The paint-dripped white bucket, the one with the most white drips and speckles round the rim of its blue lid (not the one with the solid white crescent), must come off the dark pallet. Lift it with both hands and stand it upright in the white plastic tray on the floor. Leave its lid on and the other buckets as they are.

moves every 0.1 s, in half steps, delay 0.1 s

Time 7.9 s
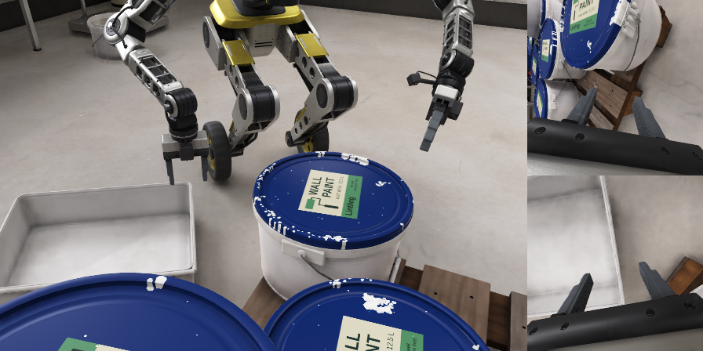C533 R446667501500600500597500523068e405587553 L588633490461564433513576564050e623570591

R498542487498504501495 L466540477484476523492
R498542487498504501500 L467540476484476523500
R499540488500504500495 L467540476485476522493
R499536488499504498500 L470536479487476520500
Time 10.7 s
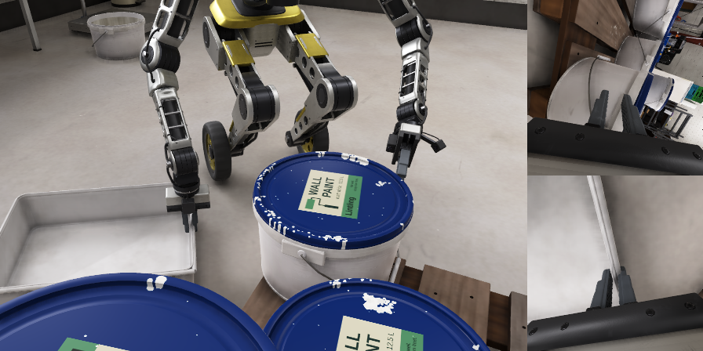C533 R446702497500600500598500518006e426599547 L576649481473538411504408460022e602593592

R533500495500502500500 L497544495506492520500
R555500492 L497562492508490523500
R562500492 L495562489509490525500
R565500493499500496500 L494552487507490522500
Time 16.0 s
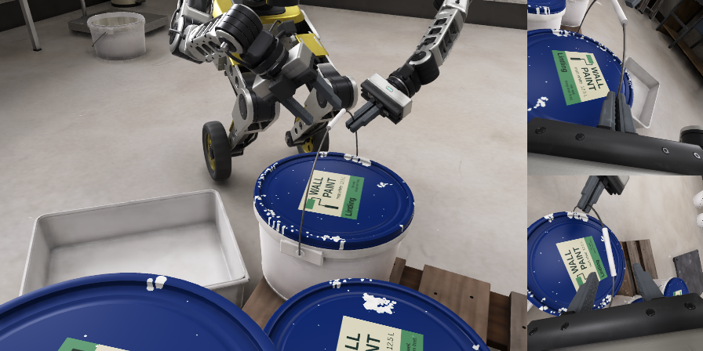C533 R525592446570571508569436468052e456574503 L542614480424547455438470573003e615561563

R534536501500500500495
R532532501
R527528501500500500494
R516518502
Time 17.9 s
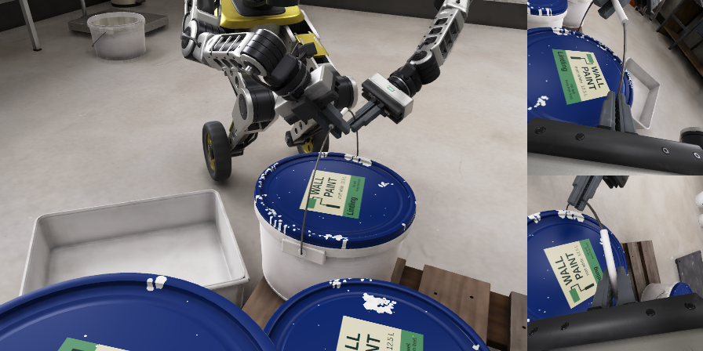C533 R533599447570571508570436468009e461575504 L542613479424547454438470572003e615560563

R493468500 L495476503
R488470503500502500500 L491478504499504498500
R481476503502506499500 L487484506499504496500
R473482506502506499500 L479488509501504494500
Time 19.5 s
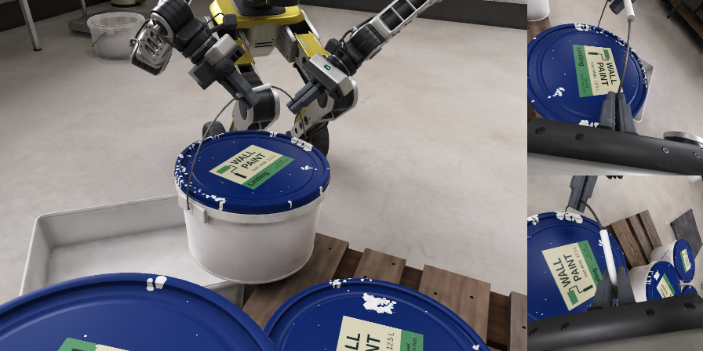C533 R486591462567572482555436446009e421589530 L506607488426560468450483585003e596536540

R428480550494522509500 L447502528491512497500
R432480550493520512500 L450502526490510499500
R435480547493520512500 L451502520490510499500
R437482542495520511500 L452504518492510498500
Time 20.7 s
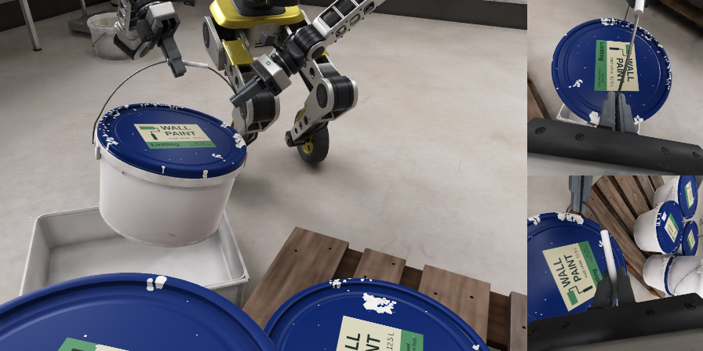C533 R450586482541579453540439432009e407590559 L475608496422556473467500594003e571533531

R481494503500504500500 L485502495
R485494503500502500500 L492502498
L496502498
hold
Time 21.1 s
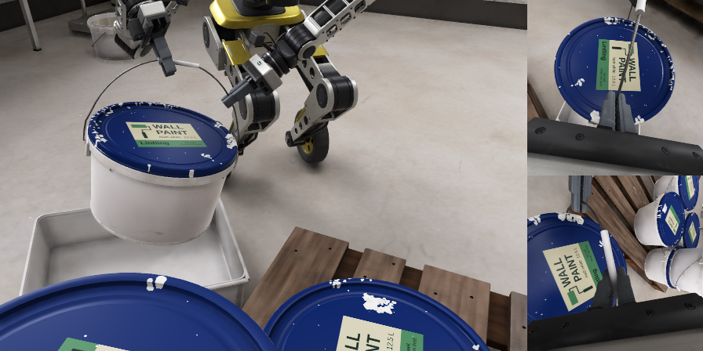C533 R446586483539579452538439431009e407590560 L472608495422557473468501595003e568533531

hold
hold
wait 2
Re499498496 Le508510502
hold
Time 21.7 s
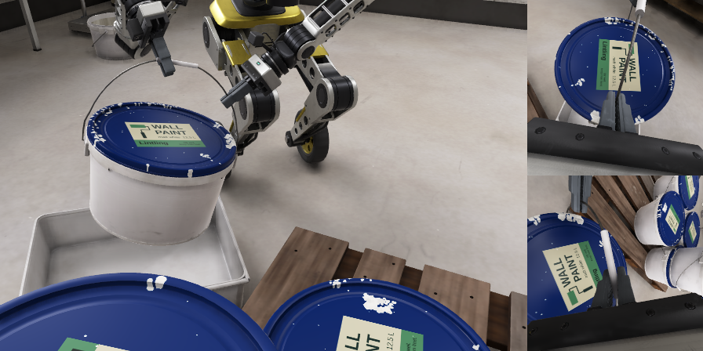C533 R446586483539579452538439431009e408590560 L472608495422557473468501595003e568533531

hold
hold
hold
Re499498496 Le506508501
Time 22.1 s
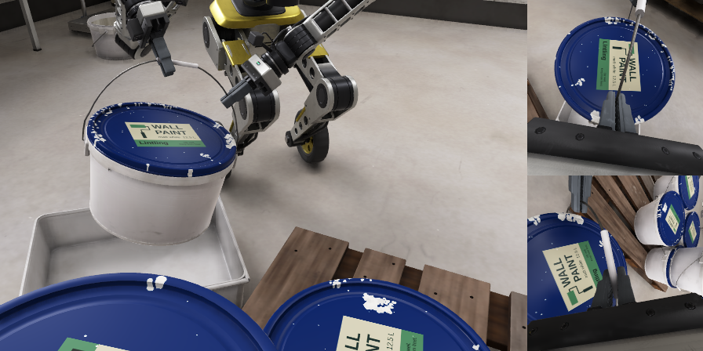C533 R446586483539579452538439431009e408590560 L472608495422557473468501595003e569534531

hold
hold
hold
R496500501 L499508498
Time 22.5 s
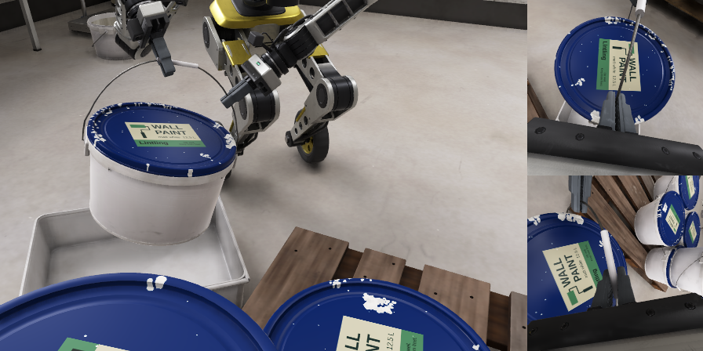C533 R446586483539579452538439431009e408590560 L472608495422557473468501595003e570535531

R490508499 L495516496
R485522495 L488530493500500500500
R482534495499500503500 L486544493
R486546497 L487556494499500503500
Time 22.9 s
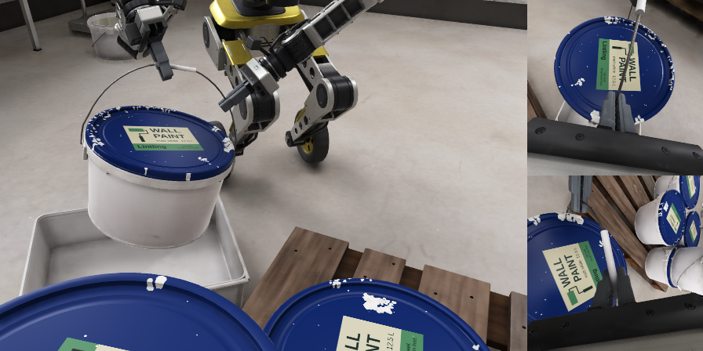C533 R444590482539579452539439431009e409592564 L470612494422557473468501595003e567541531

R490552499499500506500 L491566494501500504500
R497560499499500506500 L497572495499498506500e493586519
R502564503499500506500 L502578496499498506500e493584526
R502568503 L502580496498498504500
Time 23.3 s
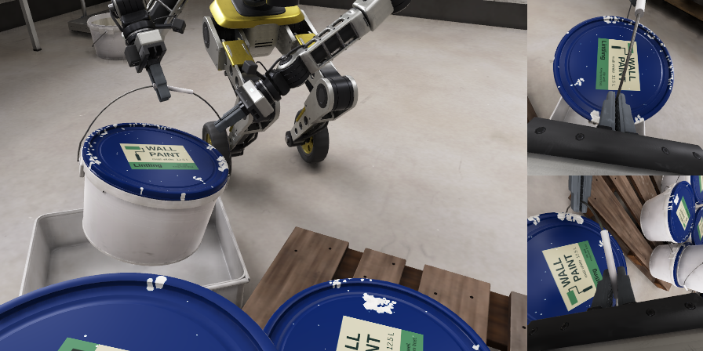C533 R442603481536579451541439432009e413595572 L468627494420554473469500595003e565559535

R499568503499500503500 L501578497499498503500
R497562502 L499572498
R496556501 L498564497
R496544501 L498554497
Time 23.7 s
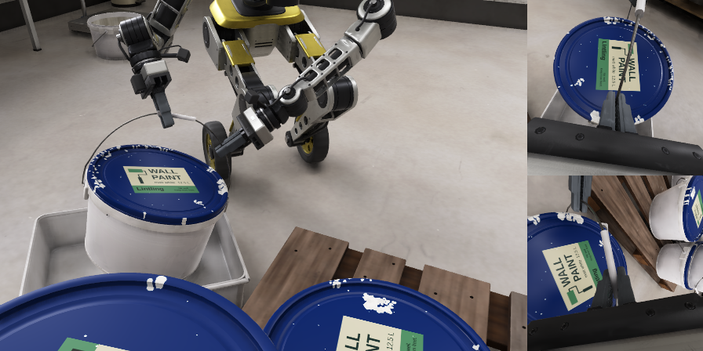C533 R442619481534580450542440432009e418597578 L467643493419552473469500595003e559573542

R496534501 L499542498
R498522501 L502530499
R499514503 L502522499
R499506503 L502514499
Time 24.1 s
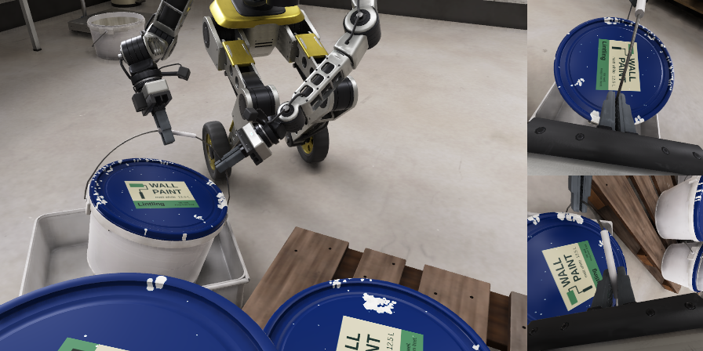C533 R442627481534580450542440432009e420597579 L467651493419552473469500595003e554578546

R498500501 L502510499
R498498501
L502506499
hold
hold
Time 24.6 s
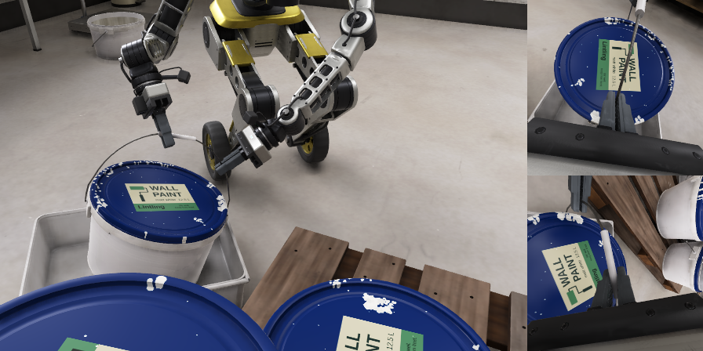C533 R442628481534580450542440432009e420597579 L466652493419552473468500595003e553579546

L502506499500498500540
L502506499500498500540
L500504500500500500533
hold
R500496500
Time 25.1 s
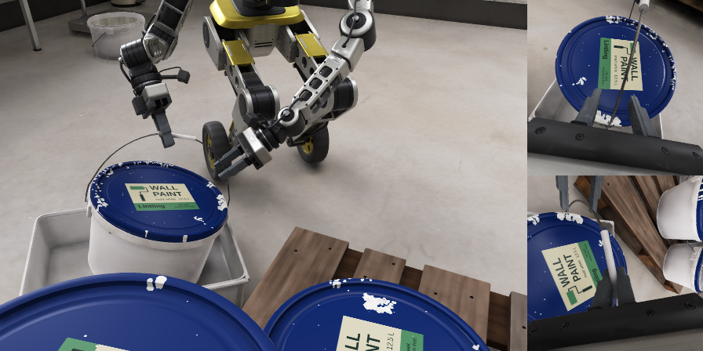C533 R442628481535580451542440432009e419597579 L467653493419552472468501595044e553579547

hold
R497494499 L504494499
R492496498500500500500 L514488503
R479496494501500497500 L528478506
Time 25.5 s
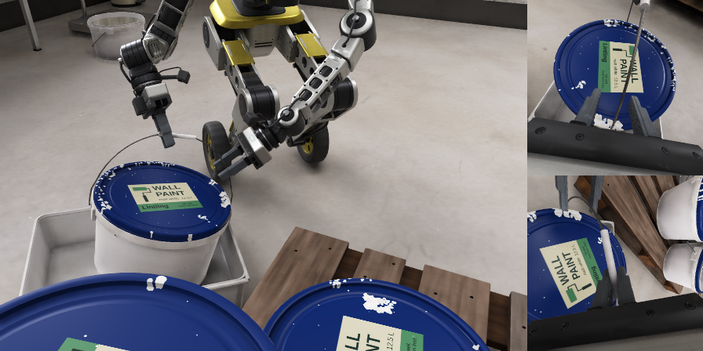C533 R441628481535580451541440432009e419597579 L467652493419552472468501595044e555579546

R462498489503500493500 L543466507
R450500485504500488500 L553454508
R441506484505500485500 L560440504
R438510483506502484500 L563428501
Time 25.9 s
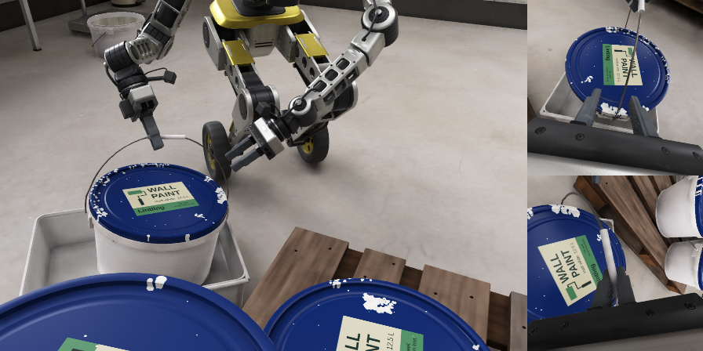C533 R433629478542578453536438430009e415596575 L477644495419552472468501595044e573571542

R438512483506502484500 L567422499
R447514485505500485500 L567418496
R453512488504500488500 L569416495
R462510489503502491500 L573422495500498500500
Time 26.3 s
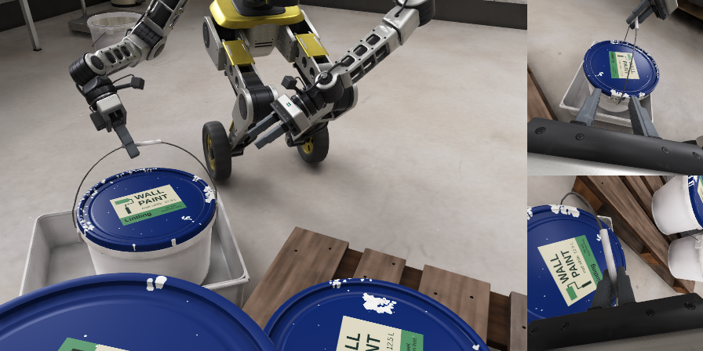C533 R421633475551574456529437428009e412594567 L492626494419552472468501595044e590555540

R468508492503502491500 L581432492500492500500
R479508494503500491510 L588444488501484502500
R489504498 L596456482501476502500
R497506492 L599464480500472500500
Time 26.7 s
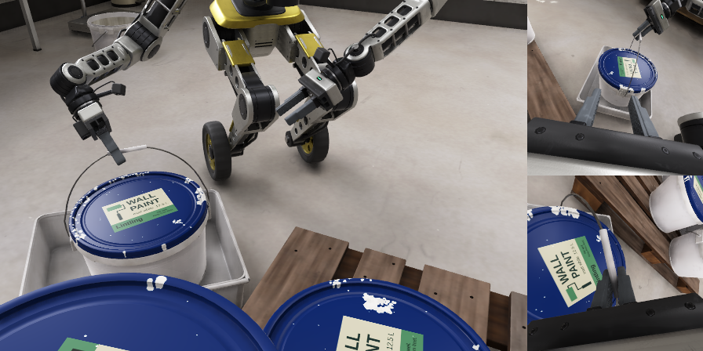C533 R415634473556571457524436427019e410593563 L511612492422552465459501591044e605543547

R506506479 L599470480500472500500
R512508461 L584476485500478500500
R520512439 L558482490500484500500
R524518427500502500504 L532490493500490500500
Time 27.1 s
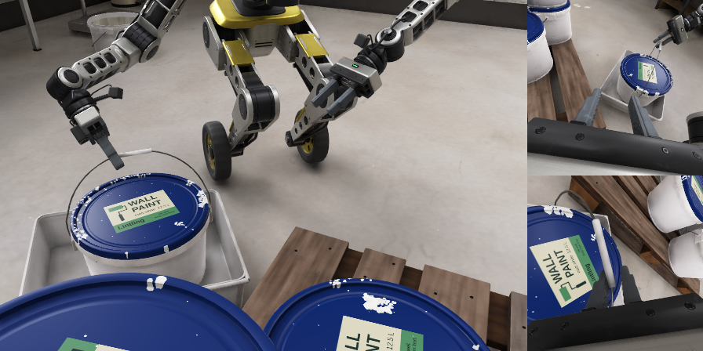C533 R416636466556571458524437426019e411593555 L530606489430552451443501582044e615538556

R523522425
R512514439500500500511 L502500499
R499498462
R490484488499498503510
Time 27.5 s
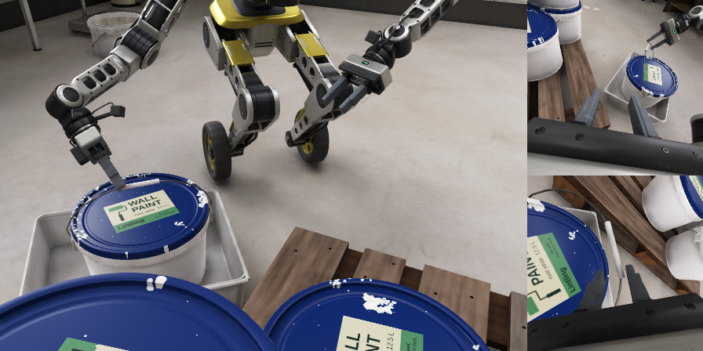C533 R420639452557571458524437426034e414591542 L533605488432552449440501580044e616538557

R486472512499496506500
R498474523498490511500
R522484519495482518500
R542496516494478523500
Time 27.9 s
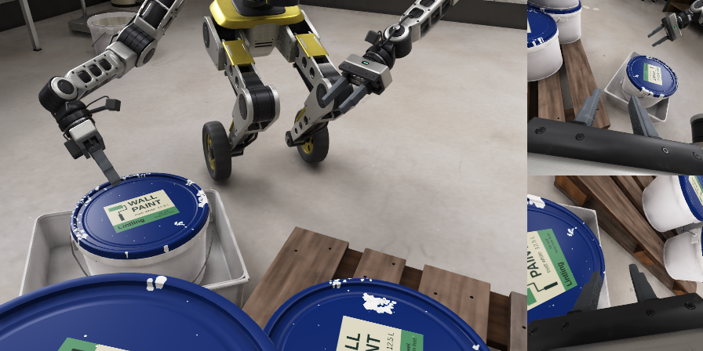C533 R419634454554574460532438429044e411590545 L533605488432552449440501580044e616538557

R549502516494476523500
R550504515494474523500
R551504512493474526500
R552506514493474526497
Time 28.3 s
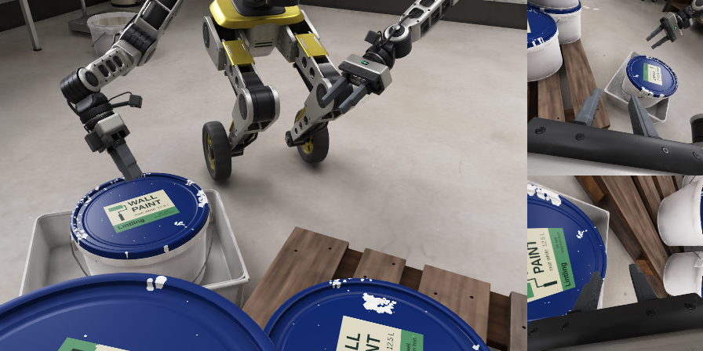C533 R430634457547581465556443440044e411591548 L533605488432552449440501580044e616538557

R553510515493474526500
R554516517493474526500
R555528519495474525500
R556536520495474525500
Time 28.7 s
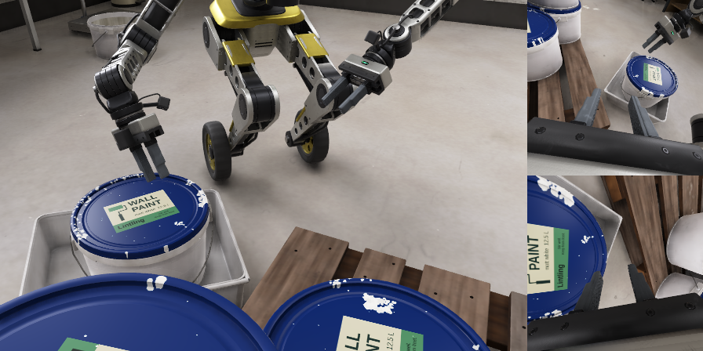C533 R442637461536588469577454456041e412592549 L533605488432552449440501580044e616538557

R559540521492472524500
R560544522492474524500
R560544522493474526500
R558544522493474526500
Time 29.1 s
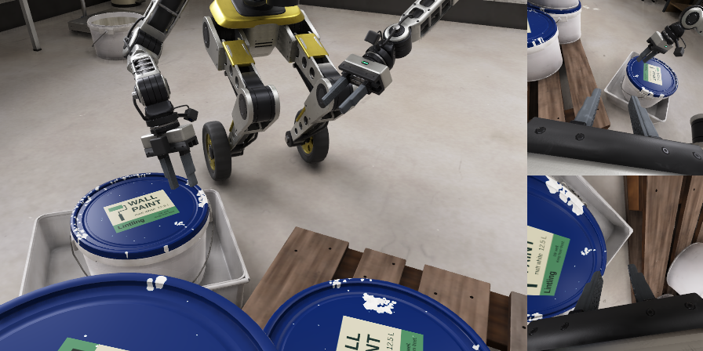C533 R455647466524592471591468475041e417595549 L533605488432552449440501580044e616538557

R558544522493474526500
R559544521495474525500
R559542521495474525500
R556544520493474526500
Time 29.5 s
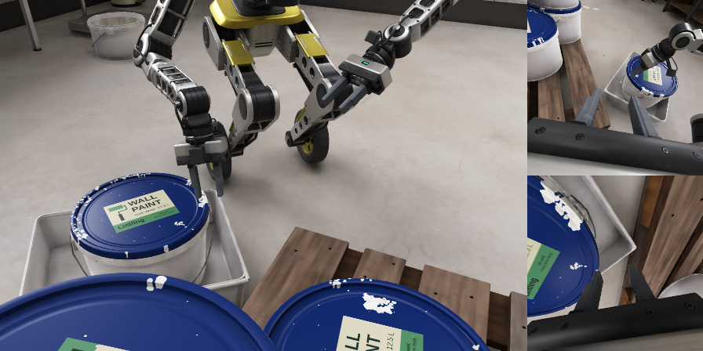C533 R468656470512595470599486496041e424599547 L533605488432552449440501580044e616538557

R552548521492476524500
R542552516494476523500
R528560513495478522500
R515566509494480521500
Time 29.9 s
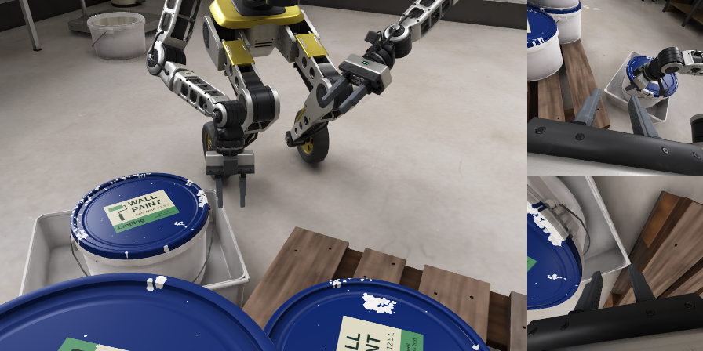C533 R478667474500594466599506515041e433602546 L533605488432552449440501580044e616538557

R510566508493480519500
R506556506495484515500
R503540505498488511500
R501522502
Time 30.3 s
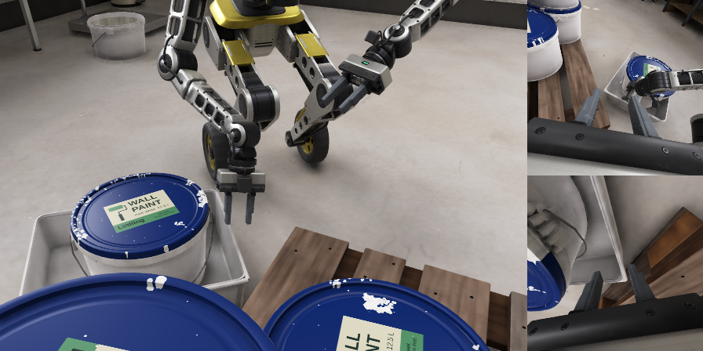C533 R480681475492592462594519527041e439603545 L533605488432552449440501580044e616538557

hold
R500500500500500500500
hold
hold
R501508497499500503500
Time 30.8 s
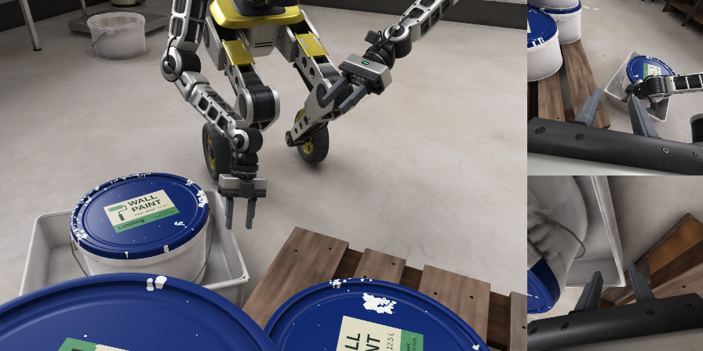C533 R480682476491592462594521529041e439603545 L533605488432552449440501580044e616538557

R499518491501500504500
R501530483501502509500
R500540478501502512500
R500546478499500510500
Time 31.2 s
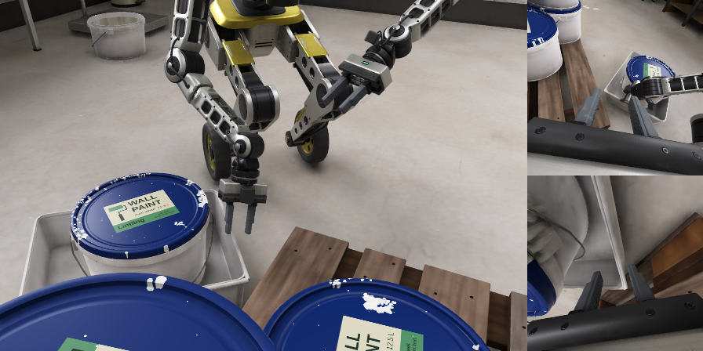C533 R480688473487592462593525528041e447603541 L533605488432552449440501580044e616538557

R496544479500500507500
R495540482
R495536484
R494522492
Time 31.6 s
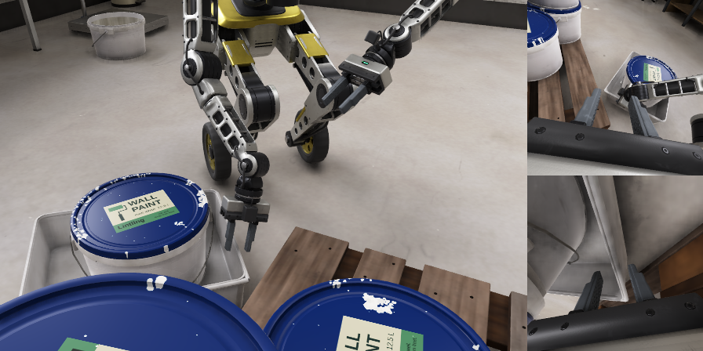C533 R479697469482591462591529528041e458601534 L533605488432552449440501580044e616538557

Re500494486
hold
R499502498500500500495e499494488
R498508497e510492486
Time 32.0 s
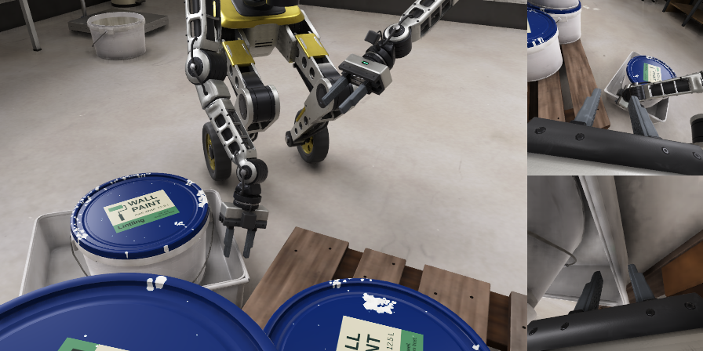C533 R479699468483591462592529528041e458600532 L533605488432552449440501580044e616538557

R497510495e516494487
hold
hold
R501500502500500500497
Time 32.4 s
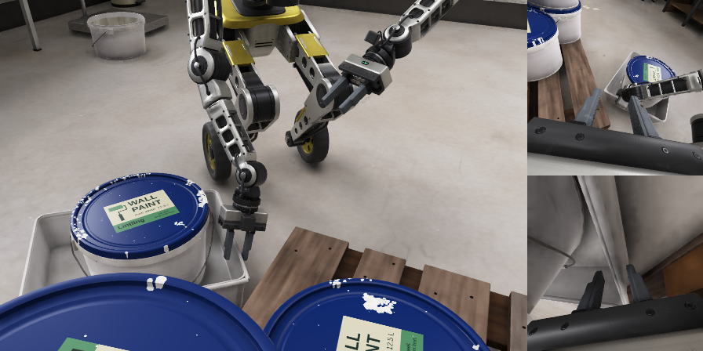C533 R478700467483591462591529528036e460599530 L533605488432552449440501580044e616538557

hold
hold
R500500500500500500467
hold
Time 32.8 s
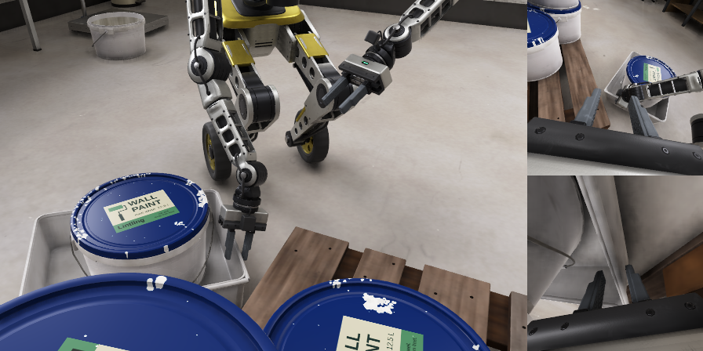C533 R478700467483591462591529528019e460599530 L533605488432552449440501580044e616538557

hold
hold
hold
R494498499501500504500
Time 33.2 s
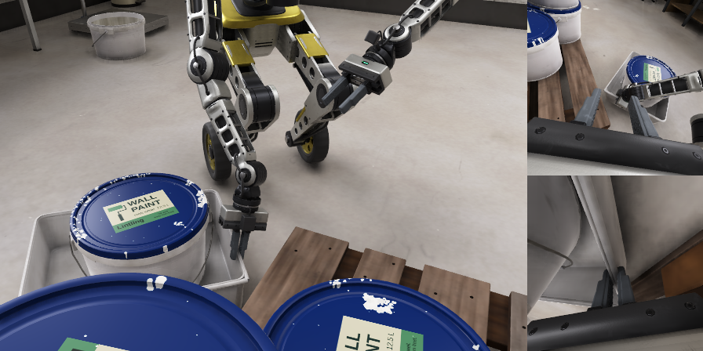C533 R479700467484591462592527528009e459599531 L533605488432552449440501580044e616538557

hold
hold
hold
R492498498499502506500
R488498496499504506500
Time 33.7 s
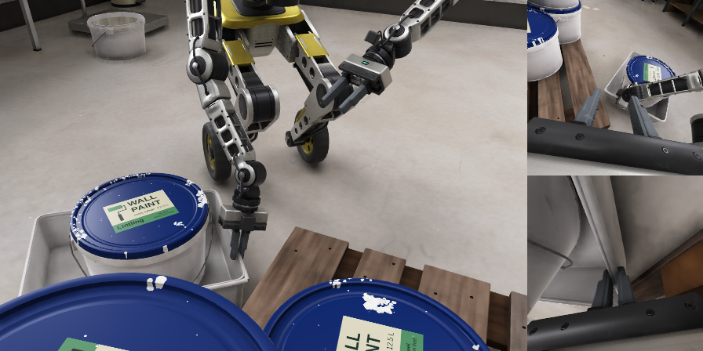C533 R479700467485591463592527528009e459599531 L533605488432552449440501580044e616538557

R479498494499508506500
R468498492499508506500
R460498490499510506500
R455498489500512507500
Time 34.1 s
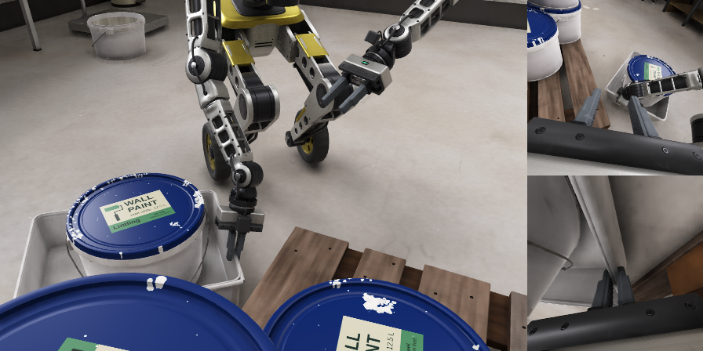C533 R475700466483592464594526523009e458599530 L533605488432552449440501580044e616538557

R451498487500510507500
R446498488500508507500
R445498489498508508500
R445498489498508508500
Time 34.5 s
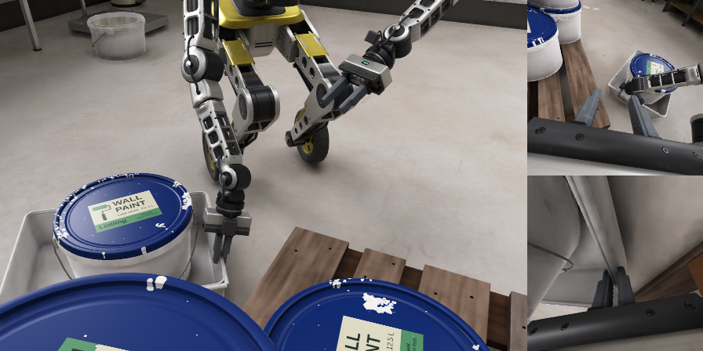C533 R466700463481592465595526518009e455598528 L533605488432552449440501580044e616538557

R449498495
R452498503
R461498514
R468498521499500506500
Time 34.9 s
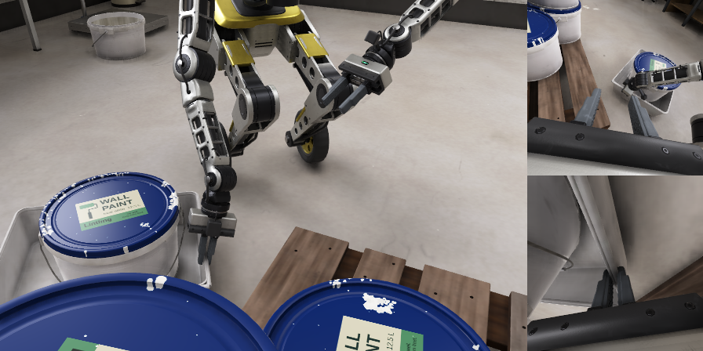C533 R457700464480592465595527517009e449598530 L533605488432552449440501580044e616538557

R475500531499496506500
R481500537499492506500
R485498543499492506500
R486498545499492506500
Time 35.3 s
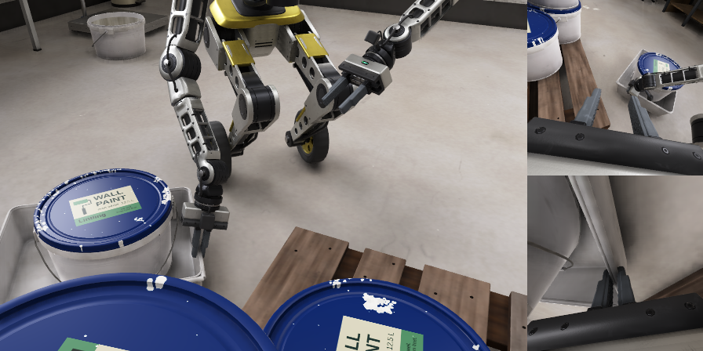C533 R454700471482591464594527522009e438600537 L533605488432552449440501580044e616538557

R487498542499492506500
R488500539499494506500
R489500531501494504500
R492498524501496504500
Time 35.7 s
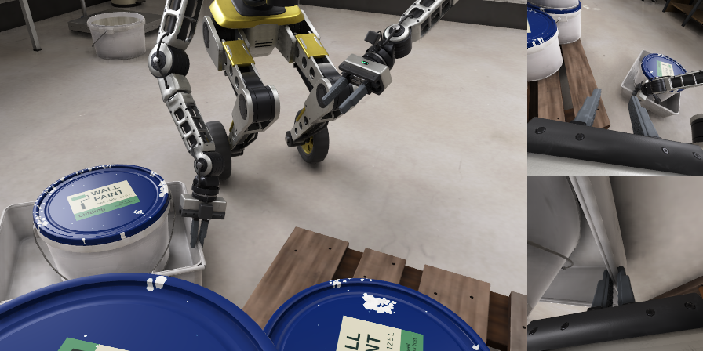C533 R452700480484591462592527528009e431600544 L533605488432552449440501580044e616538557

R493500519499498506500
R496500512499498506500
hold
hold
